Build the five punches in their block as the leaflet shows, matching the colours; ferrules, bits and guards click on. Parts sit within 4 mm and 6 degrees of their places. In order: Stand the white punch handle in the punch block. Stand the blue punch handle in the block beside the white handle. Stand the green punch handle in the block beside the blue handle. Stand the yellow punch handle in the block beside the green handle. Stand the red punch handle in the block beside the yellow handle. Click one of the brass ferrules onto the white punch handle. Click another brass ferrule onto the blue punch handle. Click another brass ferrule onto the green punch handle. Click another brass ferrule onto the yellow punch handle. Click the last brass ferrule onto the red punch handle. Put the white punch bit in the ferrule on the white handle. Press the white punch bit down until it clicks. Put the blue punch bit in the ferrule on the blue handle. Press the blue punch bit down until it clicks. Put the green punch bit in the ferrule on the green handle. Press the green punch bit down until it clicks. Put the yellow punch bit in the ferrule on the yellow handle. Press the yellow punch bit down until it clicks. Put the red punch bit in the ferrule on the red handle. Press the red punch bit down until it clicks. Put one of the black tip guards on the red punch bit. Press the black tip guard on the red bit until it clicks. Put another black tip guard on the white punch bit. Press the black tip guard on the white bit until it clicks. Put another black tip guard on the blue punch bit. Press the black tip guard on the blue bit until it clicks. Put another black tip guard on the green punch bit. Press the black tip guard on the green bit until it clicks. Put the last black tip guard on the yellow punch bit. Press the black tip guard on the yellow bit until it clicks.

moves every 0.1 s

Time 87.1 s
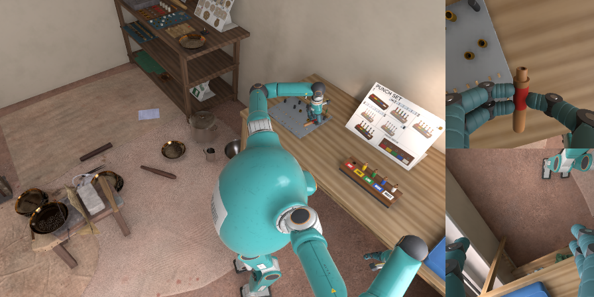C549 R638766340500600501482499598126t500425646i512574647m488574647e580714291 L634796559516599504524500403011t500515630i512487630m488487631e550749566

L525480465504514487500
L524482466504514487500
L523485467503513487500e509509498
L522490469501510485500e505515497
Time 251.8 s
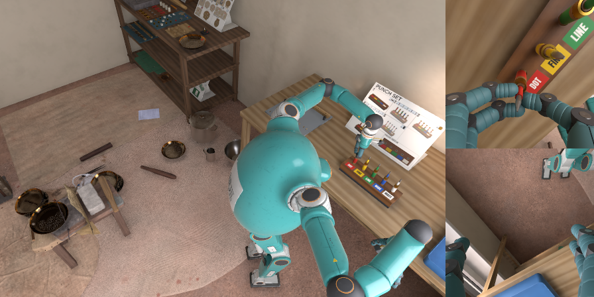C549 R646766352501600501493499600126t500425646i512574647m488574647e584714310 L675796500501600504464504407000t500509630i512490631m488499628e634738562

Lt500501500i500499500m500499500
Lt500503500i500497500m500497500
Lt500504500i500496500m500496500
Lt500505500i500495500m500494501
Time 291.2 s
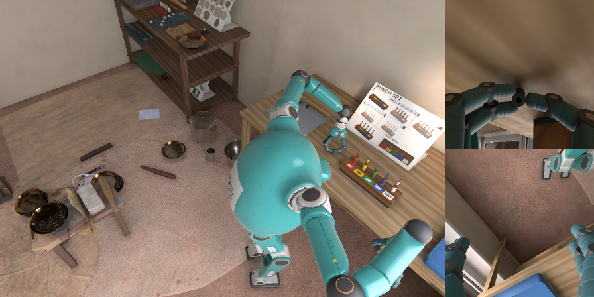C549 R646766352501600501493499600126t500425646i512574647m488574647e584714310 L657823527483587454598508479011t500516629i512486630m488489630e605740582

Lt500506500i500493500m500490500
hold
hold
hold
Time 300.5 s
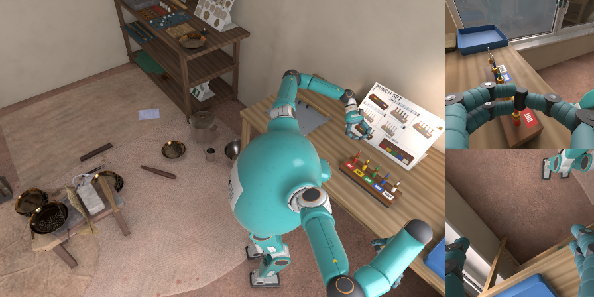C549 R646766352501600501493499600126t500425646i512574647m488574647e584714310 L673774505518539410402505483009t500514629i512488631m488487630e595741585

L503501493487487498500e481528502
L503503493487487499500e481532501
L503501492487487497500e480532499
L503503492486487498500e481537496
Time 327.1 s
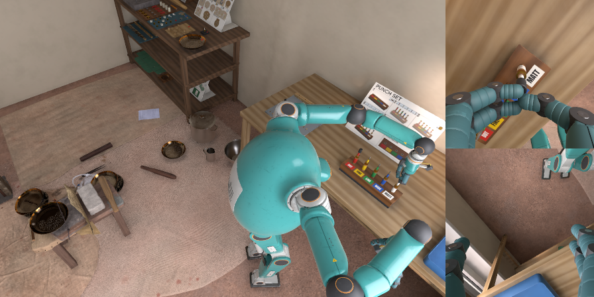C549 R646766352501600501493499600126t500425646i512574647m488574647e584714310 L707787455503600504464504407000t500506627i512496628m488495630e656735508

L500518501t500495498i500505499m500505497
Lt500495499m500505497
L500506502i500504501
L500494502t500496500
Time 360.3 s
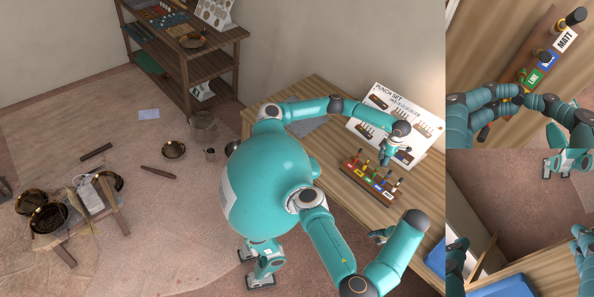C549 R648766361500600501479499598126t500425646i512574647m488574647e592714311 L692783476506600505463507407004t500512629i512490630m488492630e634734524

L500506501
L500506500
L500506500
L500506500
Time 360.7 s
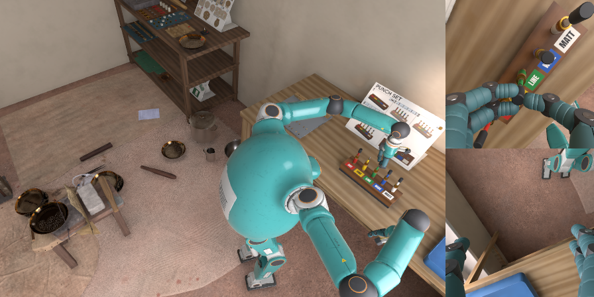C549 R648766361500600501479499598126t500425646i512574647m488574647e592714311 L692786476506600505463507407004t500512629i512490630m488492630e634735525

L500505500
L500505500
L500506500
L500506500
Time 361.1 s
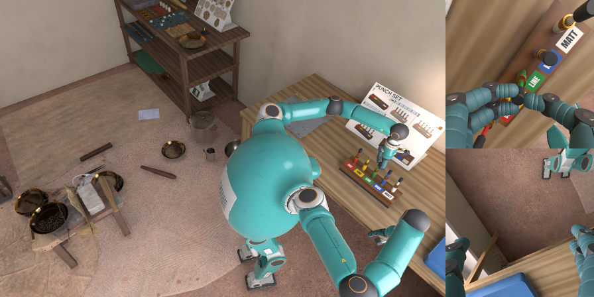C549 R648766361500600501479499598126t500425646i512574647m488574647e592714311 L693788477506600505463507407004t500512629i512490630m488492630e634736525

L500505500
L499504500
L500500500
hold
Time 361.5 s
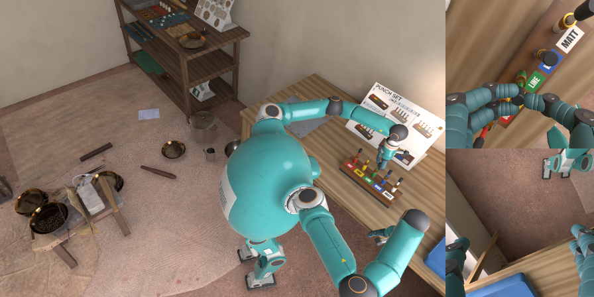C549 R648766361500600501479499598126t500425646i512574647m488574647e592714311 L692789476506600505463507407003t500512629i512491630m488492630e634737525

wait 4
L500500500t500496498i500504498m500502499
Lt500499500i500501500m500501500
Lt500501500i500499500m500499500
Lt500503500i500498500m500497500
Lt500503500i500497500m500496500
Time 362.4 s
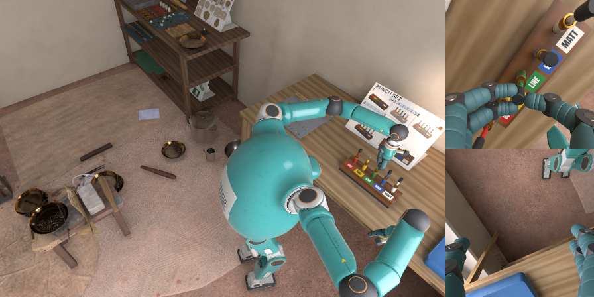C549 R648766361500600501479499598126t500425646i512574647m488574647e592714311 L692789476506600505463507407006t500513629i512489631m488491630e634737525

Lm500497500
Li500498500
Lm500497500
L500498500i500499500
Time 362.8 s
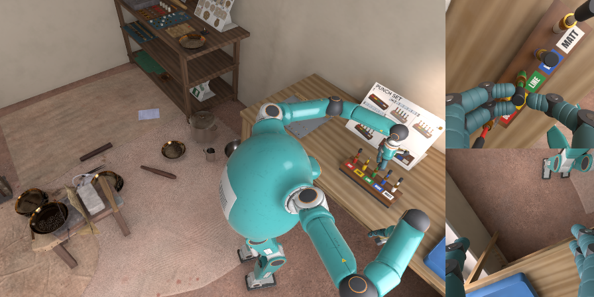C549 R648766361500600501479499598126t500425646i512574647m488574647e592714311 L693789476506600505463507407012t500516629i512486631m488488630e634737525

L500494500
L498490501500500501500
L495491502500500502500
L494494503500500502500t500494500i500505500m500505500
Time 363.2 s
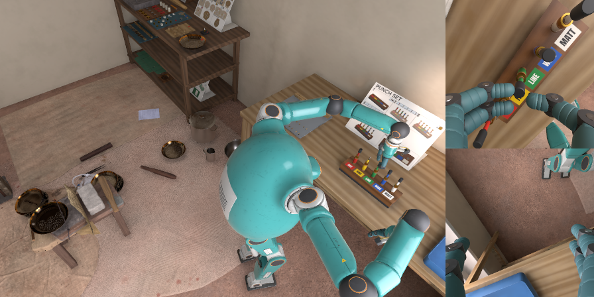C549 R648766361500600501479499598126t500425646i512574647m488574647e592714311 L692786477505600505463506407013t500516629i512486631m488486630e634735525

L497497502500500502500
L499499500500500502500i500505500m500505500
L500502499t500496500i500505500m500505500
L500505500t500497500i500505500m500505500
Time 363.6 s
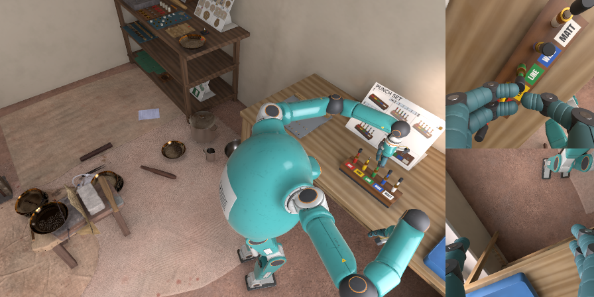C549 R648766361500600501479499598126t500425646i512574647m488574647e592714311 L690785477502600505463505407002t500510629i512491631m488491630e634735525

L500510501t500496500i500504500m500505500
L500513500t500500499i500501499m500501499
L500517500t500498499i500503499m500502499
L500519501t500495497i500505498m500504497
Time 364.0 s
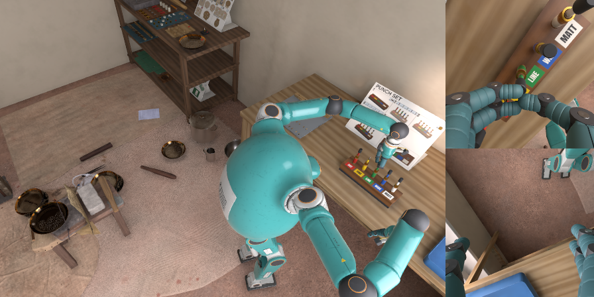C549 R648766361500600501479499598126t500425646i512574647m488574647e592714311 L691787477503600504463505407000t500507627i512495628m488495630e634736525

Lt500494499i500505500m500506497
L499511502
L500499502t500496500
L500492502m500504498
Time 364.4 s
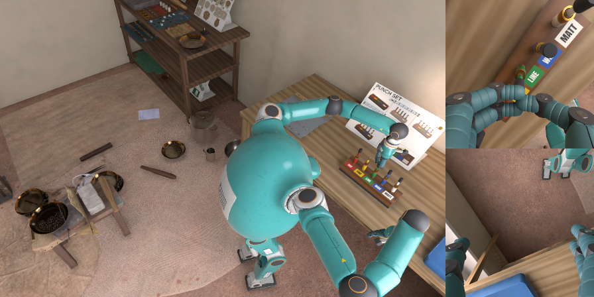C549 R648767361500600501479499598126t500425646i512574647m488574647e592714311 L690787477503600504463505407000t500504625i512497626m488497629e634736525

L500492501
Lt500495498i500504499m500504498
hold
Li500505498
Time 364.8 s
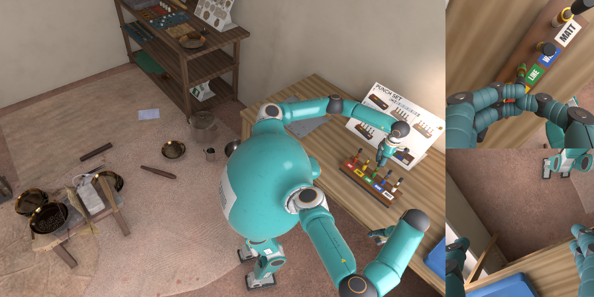C549 R648766361501600501479499598126t500425646i512574647m488574647e592714311 L690785477502600505463505407000t500504627i512498629m488497630e634735525

L500498501t500496498i500504498
L499490504500499501500t500503500i500497500m500497499
L496486512500497500500t500511502i500488502m500489501
L490494527500493500500t500515503i500484501m500485501
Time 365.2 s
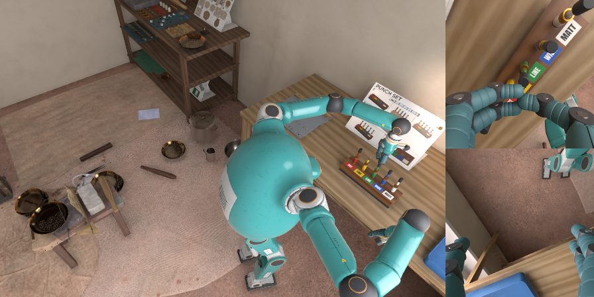C549 R648766361500600501479499598126t500425646i512574647m488574647e592714311 L690781480502600505465505407000t500508628i512494629m488494629e634733527

L484503541500490501500t500512502i500487501
L483508547500488501500
L483508548500488500500
L482508548500488500500
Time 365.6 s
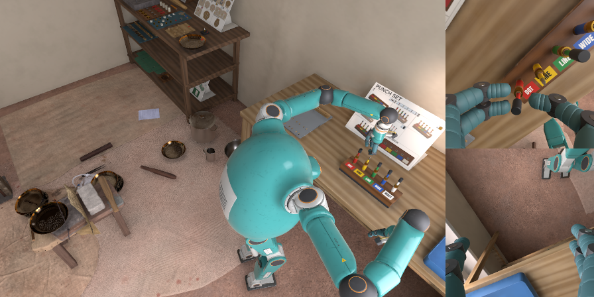C549 R648766361500600501479499598126t500425646i512574647m488574647e592714311 L683784499501600505481505402020t500519630i512482630m488482631e626735545

L482508548500488500500
L482508548500488501500
L482508549500488501500
L482508548500488500500
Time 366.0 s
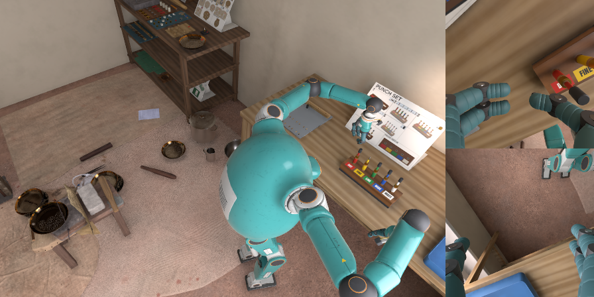C549 R648766361500600501479499598126t500425646i512574647m488574647e592714311 L675787521500600505500505400021t500520630i512481631m488482631e614736561

L482508548500489500500
L482508548500489501500
L483508548500488501500
L483508548501488500500
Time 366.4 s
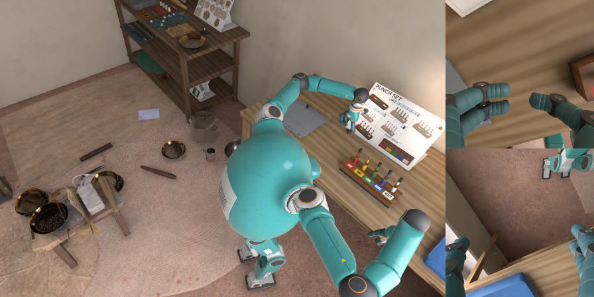C549 R648766361500600501479499598126t500425646i512574647m488574647e592714311 L668790542499600505517505402021t500520630i512481631m488482631e601736571

L482508549501488500500
L482508548500488500500
L482508548500488500500
L482508548500488500500
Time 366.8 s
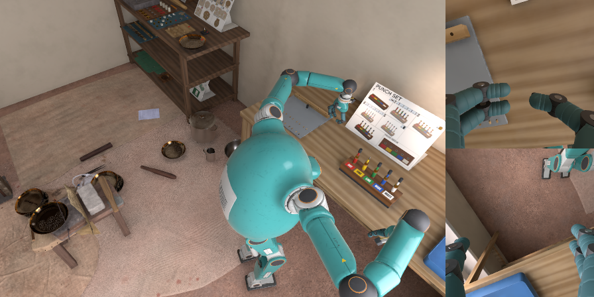C549 R648766361500600501479499598126t500425646i512574647m488574647e592714311 L661794561498600505533505406021t500520630i512481631m488482631e588735578

L482507548501488500500
L483507549501488500500
L483508548500488500500
L482508548500488500500
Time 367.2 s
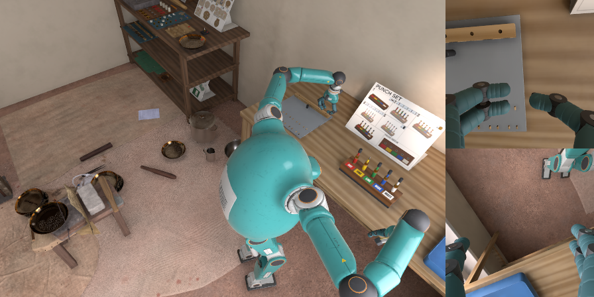C549 R648766361500600501479499598126t500425646i512574647m488574647e592714311 L653797585497600504552505415021t500520630i512481631m488482631e579734581

L482508548501489501500
L482508548501489500500
L482508548500488500500
L482508548500488500500
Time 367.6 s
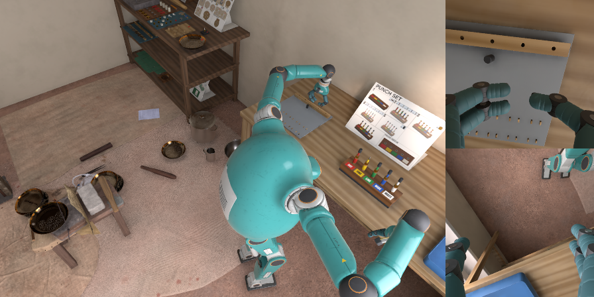C549 R648766361500600501479499598126t500425646i512574647m488574647e592714311 L645801607496600503567505426021t500520630i512481631m488482631e576735582

L484513542501490500500
L490520528501493500500
L495522514501496500500
L498517506
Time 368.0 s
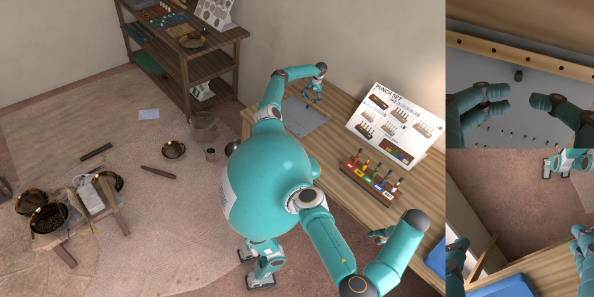C549 R648766361500600501479499598126t500425646i512574647m488574647e592714311 L640807620495600503574505433021t500520630i512481631m488482631e578739582

L500510501
hold
L500501500
hold
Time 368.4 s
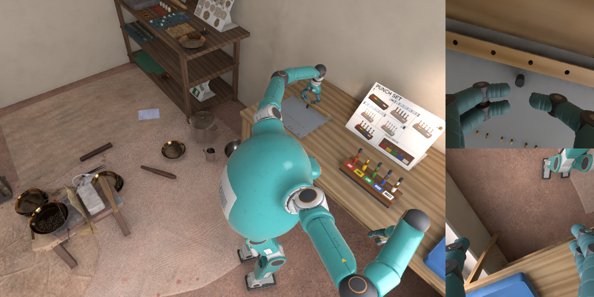C549 R648766361500600501479499598126t500425646i512574647m488574647e592714311 L640811621495600504575506434021t500520630i512481631m488482631e578741582

hold
L500504500
L501509500
L501514500
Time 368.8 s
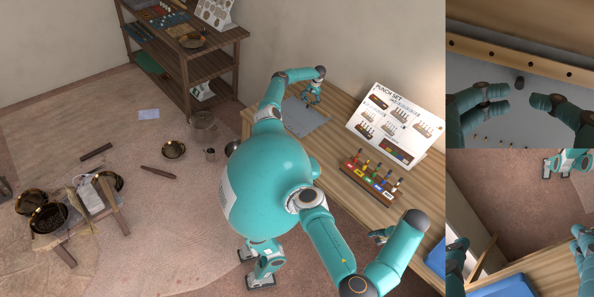C549 R648766361500600501479499598126t500425646i512574647m488574647e592714311 L640814621495600504575506434021t500520630i512481631m488482631e579742582

L501517500
L501517501
L501514501
L500510500
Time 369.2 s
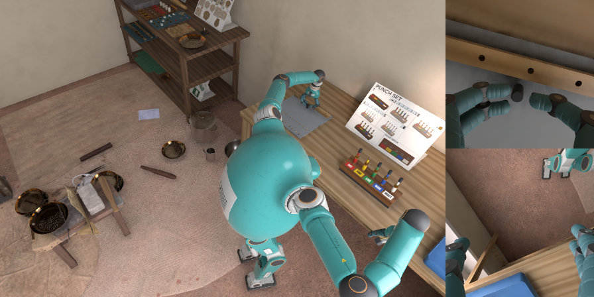C549 R648766361500600501479499598126t500425646i512574647m488574647e592714311 L641820621495600503575506434021t500520630i512481631m488482631e581745581

L499506500
hold
hold
hold
Lt500494500i500505500m500505500
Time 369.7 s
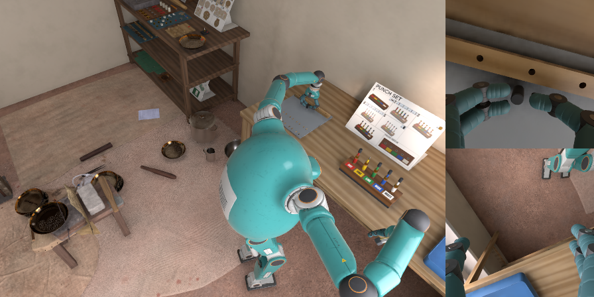C549 R648766361500600501479499598126t500425646i512574647m488574647e592714311 L640822621495600504575506434021t500519630i512481631m488482631e581746581

hold
Lt500495500i500505500m500505500
Lt500497500i500505500m500505500
Lt500497500i500505500m500505500
